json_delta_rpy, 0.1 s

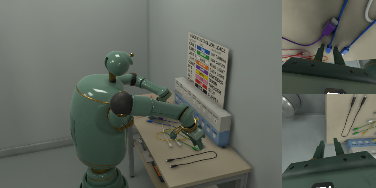R 408 -429 1017, 41 10 -90, -24 97 0, 31. L 416 252 815, -33 26 -91, -62 -78 0, 30. Base. Camera -136 -1414 1766, 25 88 -40, 96 -28 -3

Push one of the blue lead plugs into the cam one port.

{"left": {"position": {"x": 0.5, "y": 0.2, "z": -0.3}, "grip": 0.00}}
